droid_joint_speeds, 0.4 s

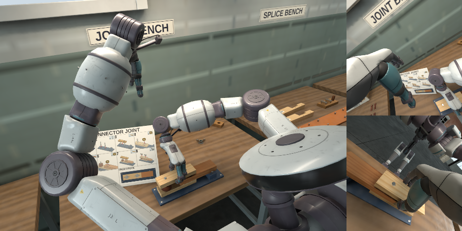R joints 138 16 -108 86 144 -91 -122, 630 72 956, -4 12 -99, -100 -2 4, 52, tips 22 21 153, 33 94 155, 9 94 154. L joints 142 36 -53 89 74 -115 45, 720 183 1406, 0 0 -100, -100 0 0, 119, tips 21 14 152, 30 -130 154, 6 -130 154. Torso joints 344. Base. Camera -76 387 1702, 80 -37 -48, -45 -89 -7

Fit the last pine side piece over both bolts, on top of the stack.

[-0.05, 0.00, -0.02, 0.00, -0.03, 0.04, -0.03, 0.69, 0.000, 0.000, 0.000, 0.000, 0.000, 0.000, 0.000, 0.000, 0.000, -0.01, 0.00, 0.00, 0.00, 0.00, 0.01, 0.00, 0.00, 0.000, 0.000, 0.000, 0.000, 0.000, 0.000, 0.000, 0.000, 0.000, 0.001, 0.000, 0.000, 0.000]
